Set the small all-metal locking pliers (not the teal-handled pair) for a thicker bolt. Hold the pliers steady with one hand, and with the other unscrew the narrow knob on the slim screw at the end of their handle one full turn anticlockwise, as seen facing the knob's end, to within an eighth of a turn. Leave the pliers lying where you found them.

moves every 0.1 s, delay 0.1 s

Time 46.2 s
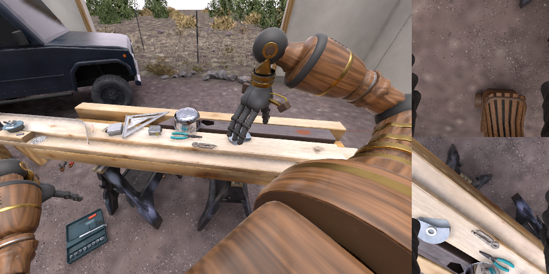C540 R538579355500600500420500440126t500425645i523574647m500574647r477574647e614549327 L357654322500600500580500560126t500576645i523426647m500426647r477426647e408609254

hold
Ri500503499r500503499
Ri500511495r500511495
Ri500517491r500517491
Ri500521487r500521487
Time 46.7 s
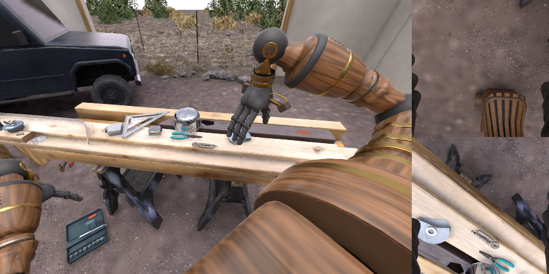C540 R538579355500600500420500440126t500425645i523577646m500574647r477577646e614549327 L357654322500600500580500560126t500576645i523426647m500426647r477426647e408609254

Ri500517489r500517489
Ri500512492r500512492
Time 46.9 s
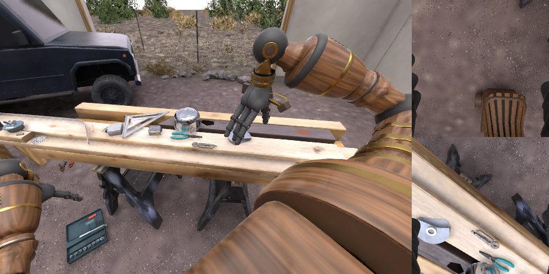C540 R538579355500600500420500440126t500425645i523589639m500574647r477589639e614549327 L357654322500600500580500560126t500576645i523426647m500426647r477426647e408609254

Ri500508494r500508494
hold
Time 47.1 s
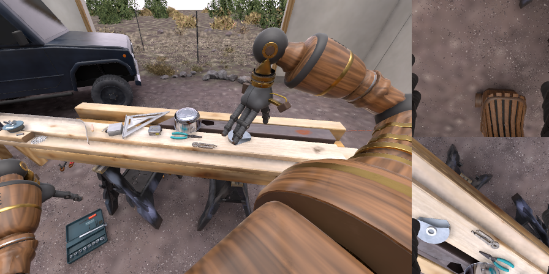C540 R538579355500600500420500440126t500424645i523599632m500574647r477599632e614549327 L357654322500600500580500560126t500576645i523426647m500426647r477426647e408609254

hold
Li500498499r500498499
Li500490495r500490495
Li500486493r500486493
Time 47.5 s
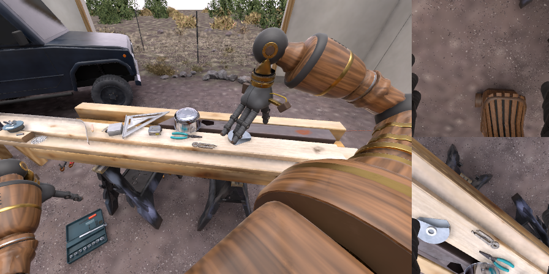C540 R538579355500600500420500440126t500424645i523602629m500574647r477602629e614549327 L357654322500600500580500560126t500576645i523426646m500426647r477426646e408609254

Li500480489r500480489
Li500485491r500485491
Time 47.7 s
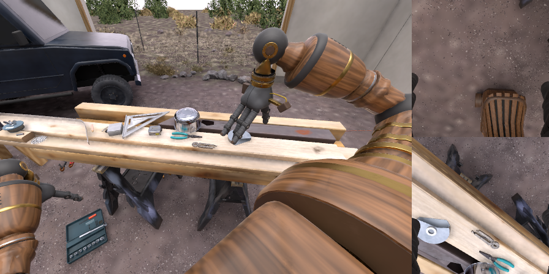C540 R538579355500600500420500440126t500424645i523602629m500574647r477602629e614549327 L357654322500600500580500560126t500576645i523421644m500426647r477421644e408609254

Li500487491r500487491
Li500491492r500491492
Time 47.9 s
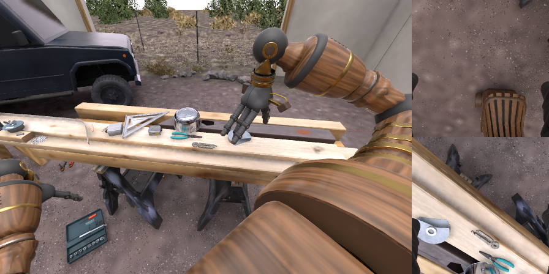C540 R538579355500600500420500440126t500424645i523602629m500574647r477602629e614549327 L357654322500600500580500560126t500576645i523409638m500426647r477409638e408609254

hold
hold
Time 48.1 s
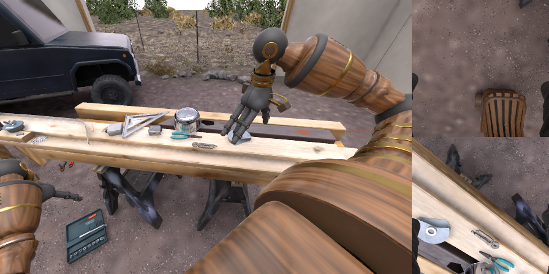C540 R538579355500600500420500440126t500424645i523602629m500574647r477602629e614549327 L357654322500600500580500560126t500576645i523401632m500426647r477401632e408609254

R500497500e500497500 L500497500
R500490500e500490500 L500490500i500499500r500499500e500490500
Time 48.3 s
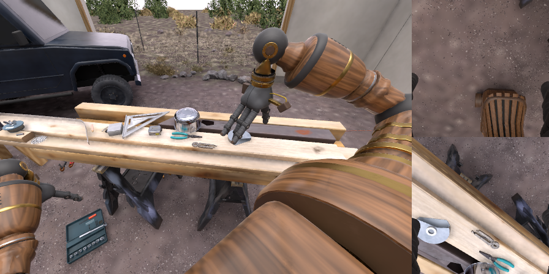C540 R538579355500600500420500440126t500424645i523602629m500574647r477602629e614549327 L357654322500600500580500560126t500576645i523398629m500426647r477398629e408609254

R500482499e500481499 L500481500i500500501r500500501e500483500
R500476499e502470496 L500476499i500500501r500500501e500479500
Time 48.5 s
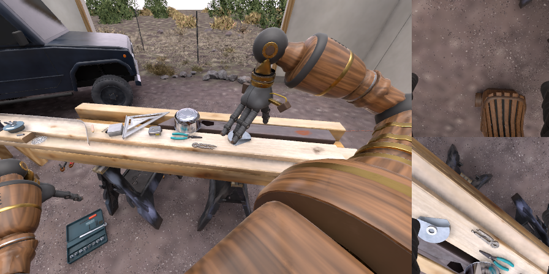C540 R538579355500600500420500440126t500424645i523602629m500574647r477602629e614549326 L357654322500600500580500560126t500576645i523397629m500426647r477397629e408609254

R500474499e503463494 L500475499e500478500
R500476500e501472498 L500477499e500478500
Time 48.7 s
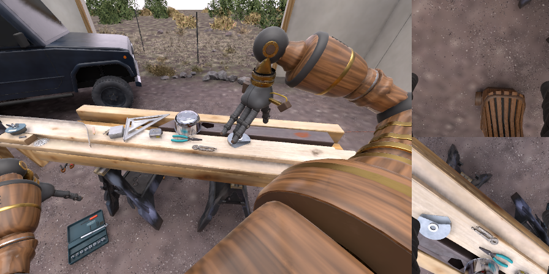C540 R538579355500600500420500440126t500424645i523602629m500574647r477602629e614547326 L357653322500600500580500560126t500576645i523397629m500426647r477397629e408609254

R500481500e497493505 L500482500i500499499r500499499e500479500
R499490501e497502506 L500490500e500487500
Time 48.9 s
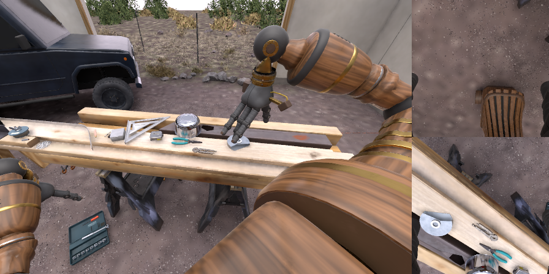C540 R538578355500600500420500440126t500424645i523602629m500574647r477602629e615546326 L357653322500600500580500560126t500576645i523399630m500426647r477399630e408609255

Re499501502
hold
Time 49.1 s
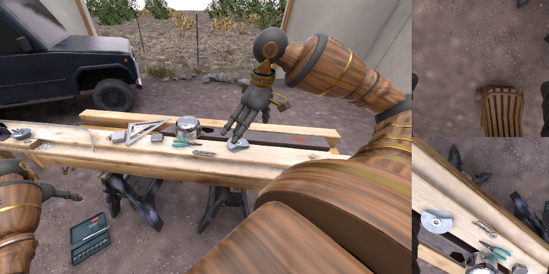C540 R538579355500600500420500440126t500424645i523603629m500574647r477603629e614550327 L357654322500600500580500560126t500576645i523399630m500426647r477399630e408609254

hold
hold
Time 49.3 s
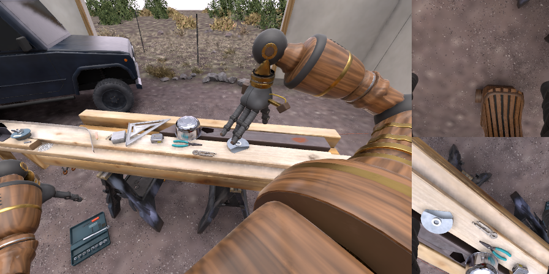C540 R538580355500600500420500440126t500424645i523603629m500574647r477603629e614550327 L357655322500600500580500560126t500576645i523399630m500426647r477399630e408609254

Rt500501500m500499500 L501499500501501501500t500499500m500501500
R498505504500498501500t500509500m500491500e501496499 L502499503503505503500t500491500m500509500
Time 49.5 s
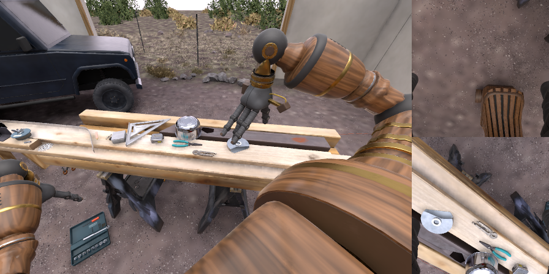C540 R538579355500600500420500440126t500424645i523603629m500574647r477603629e614550327 L357654322500600500580500560126t500576645i523399630m500426647r477399630e408609254

R496510508501497501500t500512500m500488500e501499499 L503499506506509506500t500488500m500512500
R495513510501496502500t500511500m500489500e499503501 L504498506508511508500t500489500m500511500
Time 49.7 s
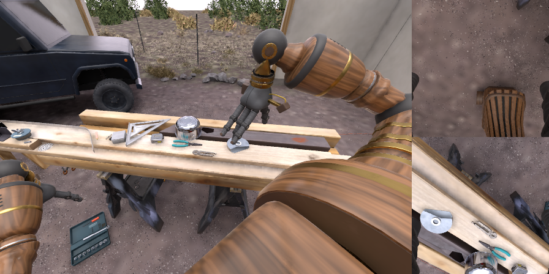C540 R538580356500600500421500439126t500427645i523603629m500571647r477603629e614549327 L357654322498600502582500558126t500573645i523399630m500429647r477399630e409610254

R494515511501495502500t500509499m500490499e495526507 L504499506508512508500t500491499m500511499
R493517513501495503500t500507499m500489499e489543513 L504499506508512507500t500493500m500511500
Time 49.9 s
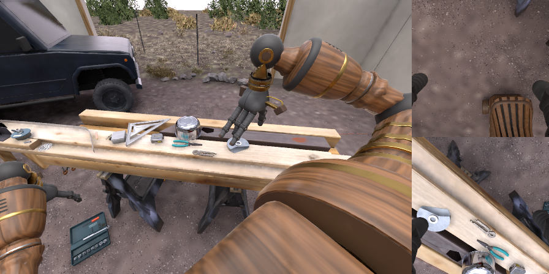C540 R537583358498600501423499436109t500435646i523603629m500562647r477603629e614549327 L358654324492599508586502551110t500565646i523399630m500437647r477399630e412614252

R492519515502495503500t500506500m500489500e487541511 L504499506508512508500t500494500m500511500
R492520516502494502500t500506500m500488500e489534507 L505500506507511508500t500494500m500512500
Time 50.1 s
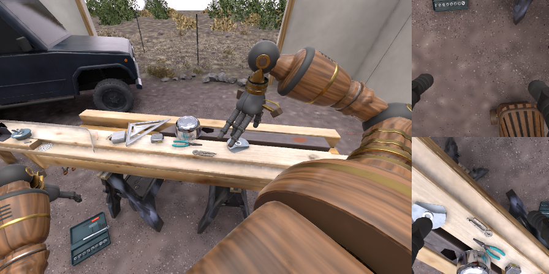C540 R535587361496600501426498433099t500439645i523603629m500556647r477603629e612559330 L358653326488598515590504543099t500561645i523399630m500444647r477399630e415618250

R491520515502494503500t500507500m500487495e488529505 L505498505507511508500t500493499m500512500
R491521514502494503500t500508500m500488492e489528504 L504498504508511508500t500492499m500512500
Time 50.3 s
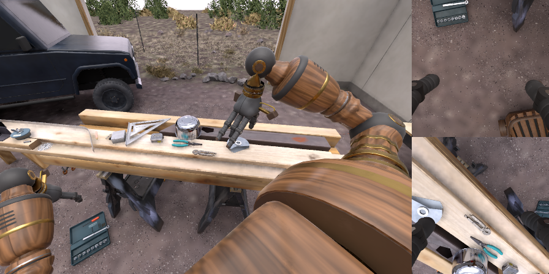C540 R533591364494600502429497430090t500442645i523603629m500549647r477603629e609566331 L360653327484596522593508535090t500558646i523399630m500450647r477399630e418621247

R492521514502494503500t500509500m500487485e488528503 L505499504508511508500t500492499m500512500
R491520515502494503500t500509499m500489488e487527502 L505498505508512508500t500491500m500512500
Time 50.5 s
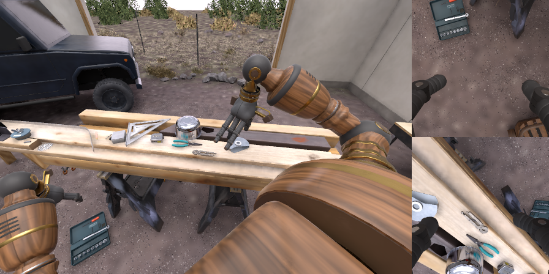C540 R532595367492600503431497428079t500445645i523603629m500542644r477603629e607573332 L360653328481594527595511529081t500555645i523399630m500456647r477399630e420624245

R491521515502494503500t500509496m500497494 L506499504508512508500t500491500m500512500
R491521515502494502500t500510492m500497497 L506498504508511508500t500490500m500512500
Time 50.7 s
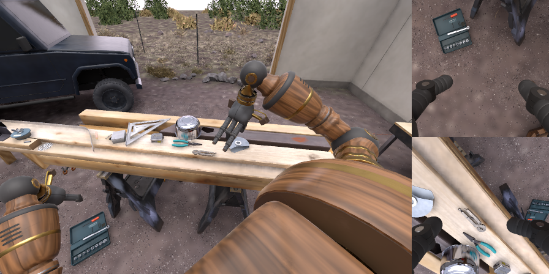C540 R529601371489599503436496424064t500451645i523603629m500532633r477603629e604579333 L361652330477590536597517520067t500549645i523399630m500465647r477399630e423627243

R491521514502495502500t500509489m500498499 L507498504508511509500t500491500m500512500
R490521514502495503500t500513487 L506498504508511509500t500489500m500512500
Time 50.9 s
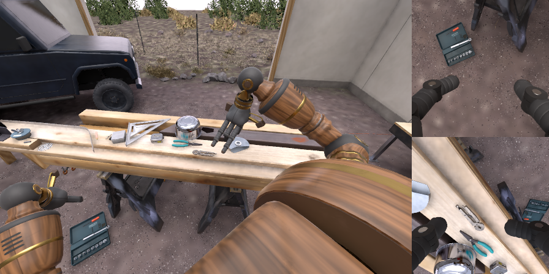C540 R527606374488599504439495421057t500457642i523603629m500531632r477603629e601585333 L363652330475586544597522512055t500544645i523399630m500471647r477399630e425630240

R490521515502494502500t500510493m500497499 L506498503507511509500t500488500m500505500
R490520514502494502500t500504501i500498502m500489496r500498502 L507497503507511509500t500488500m500505500
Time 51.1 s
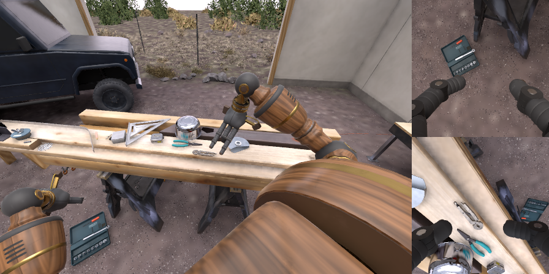C540 R525611377485599504443495418048t500464635i523603629m500529631r477603629e598591333 L364652332473582551596528506043t500539645i523399630m500478647r477399630e428632237

R490520514502494502500t500497502i500500499m500499500r500500499 L508498503508510509500t500488500
R490521514502495502500t500499497m500502501 L508498503508510509500t500488500
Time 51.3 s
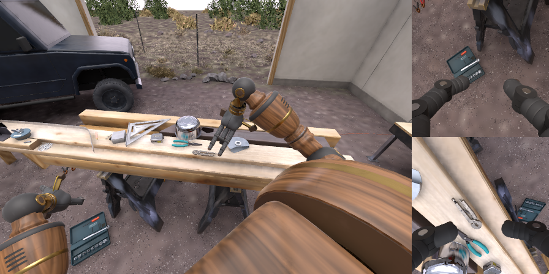C540 R523615381483599505447495416040t500469632i523602629m500526630r477602629e593597332 L366651333472577557594535499034t500532645i523399630m500481647r477399630e430634234

R489521514502495501500t500501496i500501499r500501499 L508497503508511509500t500496500i500499499m500502500r500499499
R489520514502494501500t500503497 L508497503508511509500t500494498i500500499m500511496r500500499
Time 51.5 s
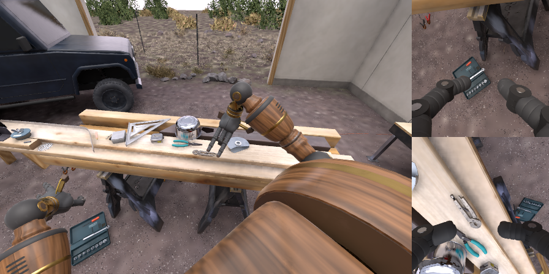C540 R520620384482598505450495413041t500467632i523600631m500525630r477600631e589602332 L367650333471572564591542494025t500526645i523399630m500483647r477399630e433636231

R488520514502494501500t500501500m500495499 L508498503508510509500t500497500i500499499m500501500r500499499
R487519514502495501500t500507497i500499500m500488495r500499500 L508497503508510510500t500495500i500498498m500498500r500498498
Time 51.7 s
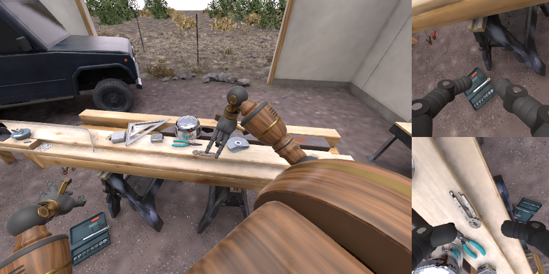C540 R518625387481598505454496411041t500468630i523600632m500528631r477600632e584607331 L369650334472566570587548489020t500523645i523399631m500485646r477399631e434638228

R487519514501495500500t500501499i500503497m500501500r500503497 L509497503508510510500
R487519514501494499500 L509497503508510510500t500496499i500498498m500505498r500498498
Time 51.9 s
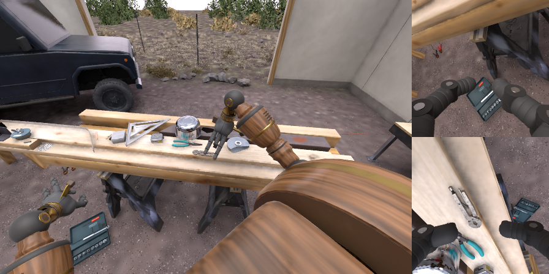C540 R516628390480598505457496410039t500469630i523600631m500526630r477600631e579611331 L370649335473561575583553487016t500522644i523401632m500488645r477401632e436639225

R486519513501494499500i500503498r500503498 L509496503508510510500t500491496i500501500m500516493r500501500
R485519513501494499500i500503498r500503498 L510497502507509510500t500499501i500496496m500499501r500496496
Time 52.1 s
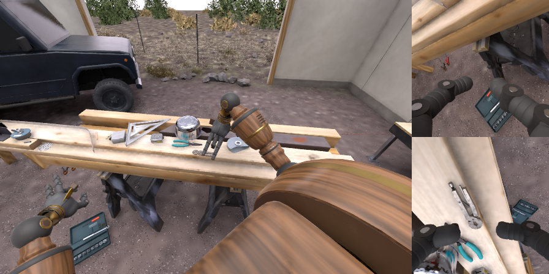C540 R512633394480598505462497407035t500471628i523599633m500525630r477599633e572614331 L373648336475553581576563483016t500519645i523400632m500485646r477400632e438640223

R485519513501494498500i500504497r500504497 L510496502508509510500t500501501i500496496r500496496
R486519513500494497500 L511496503508509510500i500493494r500493494
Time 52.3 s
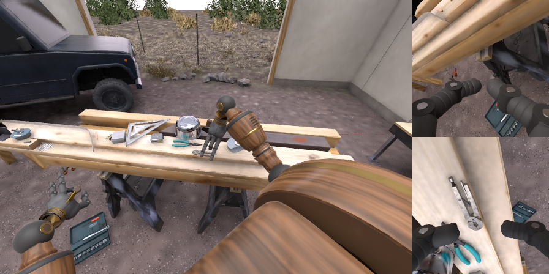C540 R510637396480598504466497406039t500470629i523600632m500527630r477600632e566616331 L375647337476548585571568482004t500516643i523403634m500493643r477403634e439641221

R485518512499494497500 L511496503508509511500i500496496r500496496
R486517510499495496500i500501499r500501499 L512497503508509511500i500496496m500498500r500496496
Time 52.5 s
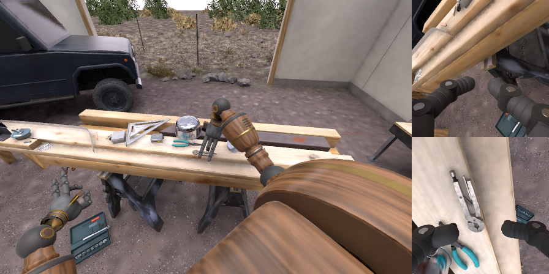C540 R506642399482598503471497404040t500470628i523602630m500528630r477602630e559618332 L377646338479539590563576481014t500517645i523401633m500486646r477401633e440642219

R487516508499495496500 L512496503508509511500
R489514507499495496500 L512495503508509511500
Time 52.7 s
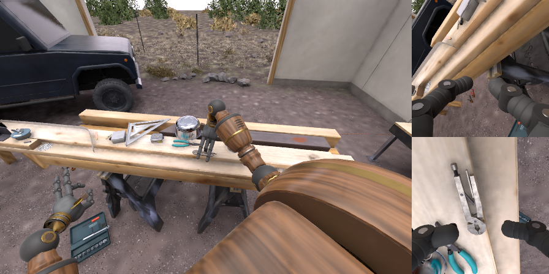C540 R503646402485599501475497403040t500470628i523603629m500528630r477603629e552618332 L380645338482532593555582482016t500518645i523399630m500484647r477399630e442642217

R490512506499495495500 L512495502508508511500
R491511505498496495500 L513495502508508512500
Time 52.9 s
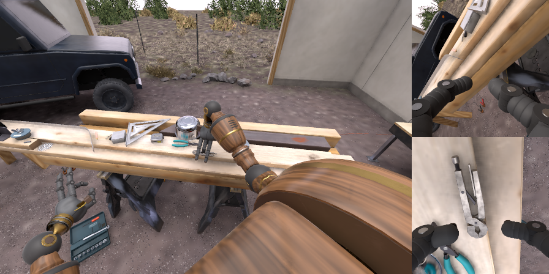C540 R500649403488599499479496402040t500470628i523603629m500528630r477603629e547618333 L383644339486525596546587484016t500518645i523398629m500484646r477398629e442643216

R492509504498497496500 L512495503508507511500
R495505502 L507497502505504507500
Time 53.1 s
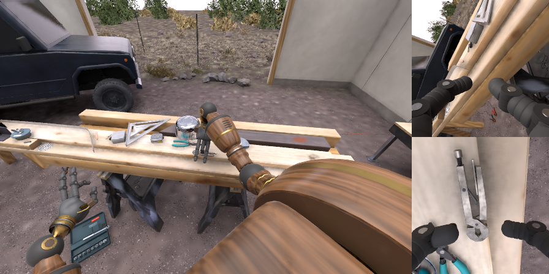C540 R498652404492600497482495402040t500470628i523603629m500528630r477603629e542617333 L386643340490519598537592486016t500518645i523397629m500484646r477397629e443643215

L503498500
hold
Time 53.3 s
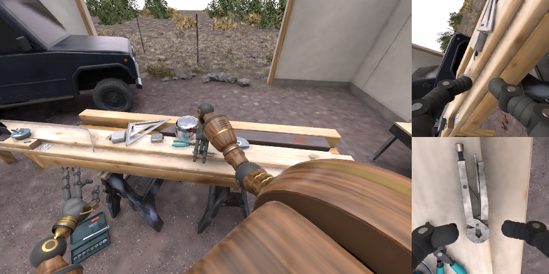C540 R497653405494600496484495401040t500470628i523603629m500528630r477603629e539616334 L387642340492514599532594489016t500518645i523397629m500484646r477397629e444643215

hold
R501499500
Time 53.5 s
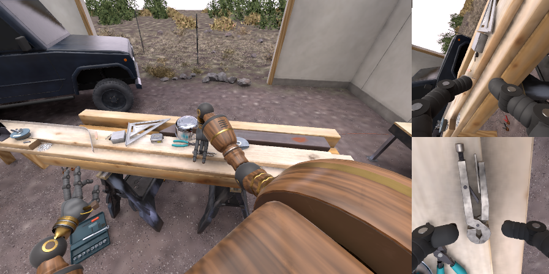C540 R497654405494600496484495401040t500470628i523603629m500528630r477603629e539616334 L388642340492514599531594489016t500518645i523397629m500484646r477397629e444643215

R499499500500499500500
R498504500
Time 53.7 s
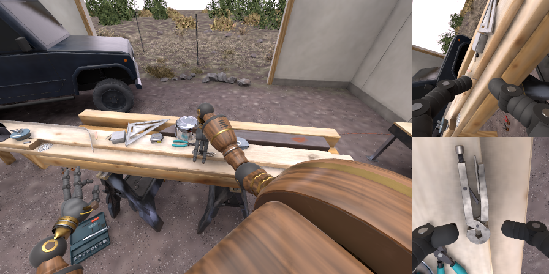C540 R497653405494600496484495401040t500470628i523603629m500528630r477603629e539616334 L388642340492514599531594489016t500518645i523397629m500484646r477397629e443643215

R499512501
R500517502500500499500
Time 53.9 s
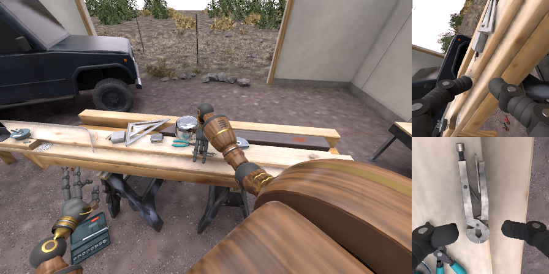C540 R497654405494600496484495401040t500470628i523603629m500528630r477603629e539617334 L388642340492514599531594489016t500518645i523397629m500484646r477397629e444643214

R500517501
R499514500
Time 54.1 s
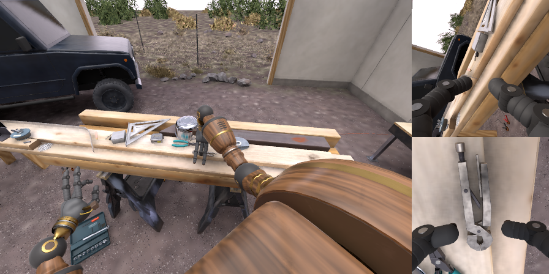C540 R497658406494600496485495401040t500470628i523603629m500528630r477603629e538617333 L387642340492514599531594489016t500518645i523397629m500484646r477397629e444643215

R500512500
R501507500
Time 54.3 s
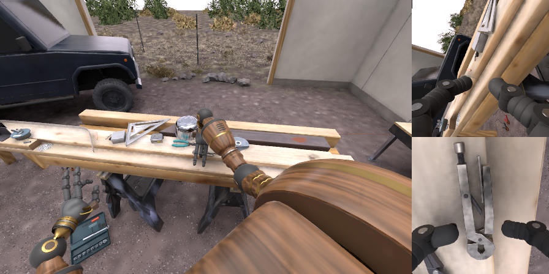C540 R496661405495600496484495401040t500470628i523603629m500528630r477603629e538617333 L388642340492514599531594489016t500518645i523397629m500484646r477397629e444643214

R501503500
hold
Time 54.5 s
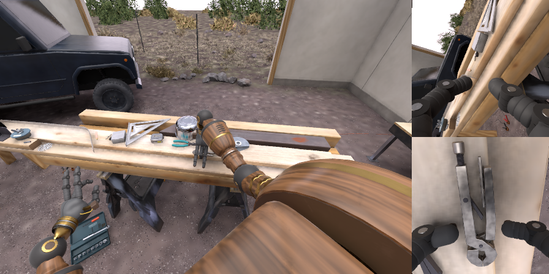C540 R496663406495600496484495401040t500470628i523603629m500528630r477603629e538618332 L388642340492514599531594489016t500518645i523397629m500484646r477397629e444643215

hold
hold
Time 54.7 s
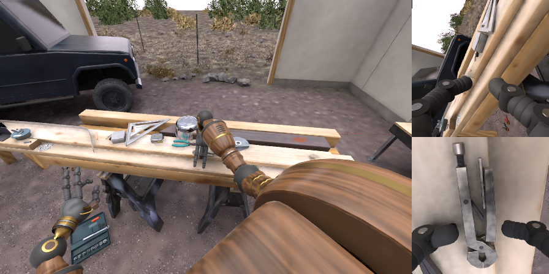C540 R496664406495600496484495401040t500470628i523603629m500528630r477603629e538618332 L388642340492514599531594489016t500518645i523397629m500484646r477397629e444643215

hold
L501499498
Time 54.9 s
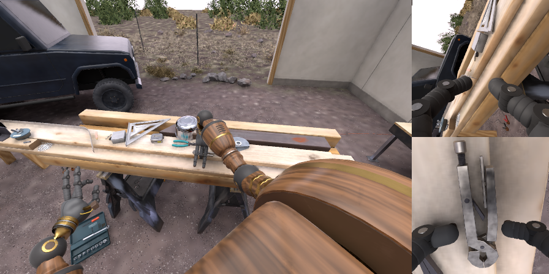C540 R497664406495600496484495401040t500470628i523603629m500528630r477603629e538618332 L388642340492514599531594489016t500518645i523397629m500484646r477397629e444643214

R501498498 L500499499
R501499499 L500500502
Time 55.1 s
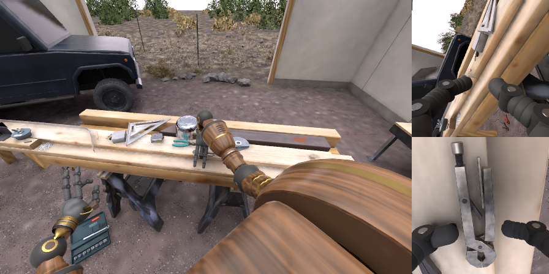C540 R497663406495600496484495401040t500470628i523603629m500528630r477603629e538618332 L388642340492514599531594489016t500518645i523397629m500484646r477397629e444643215

hold
L500500501
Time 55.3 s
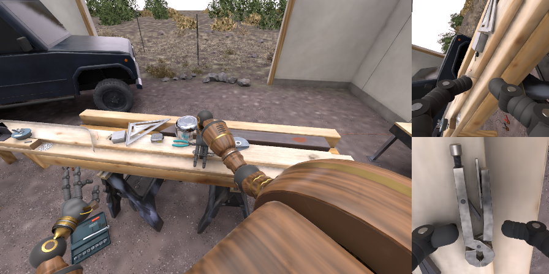C540 R497663406495600496484495401040t500470628i523603629m500528630r477603629e538618332 L388642341492514599531594489016t500518645i523397629m500484646r477397629e444643215

hold
Rt500504500m500497500
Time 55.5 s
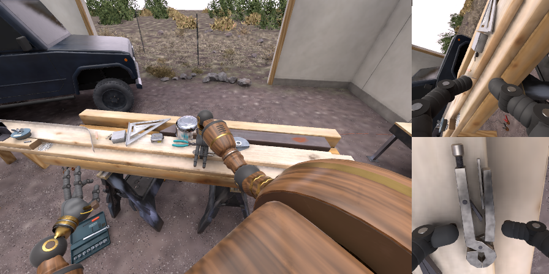C540 R497663405495600496484495401040t500470628i523603629m500528630r477603629e538618332 L388642341492514599531594489016t500518645i523397629m500484646r477397629e444643215

Rt500506500m500495500 L500500498
hold
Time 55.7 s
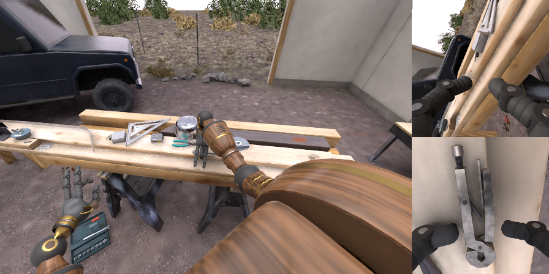C540 R497663405495600496484495401039t500470628i523603629m500528630r477603629e538618332 L388642341492514599531594489016t500518645i523397629m500484646r477397629e443643215

Rm500495500
R500499500m500495500
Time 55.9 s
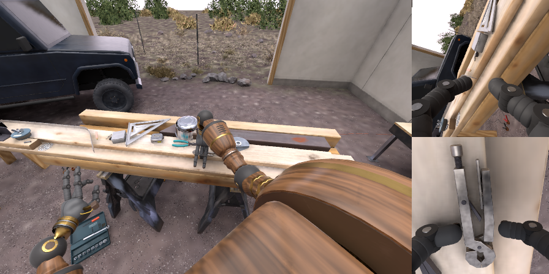C540 R497663405495600496484495401032t500474628i523603629m500524630r477603629e538618332 L388642340492514599531594489016t500518645i523397629m500484646r477397629e444643215

Rt500497500m500495500
Rm500495500
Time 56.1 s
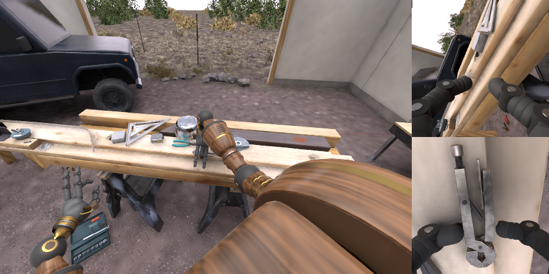C540 R497663405495600496484495401029t500475629i523603629m500522630r477603629e538618332 L388642340492514599531594489016t500518645i523397629m500484646r477397629e444643215

Rt500501500m500497499
Rt500507497i500495504m500491495r500495504 L500499500
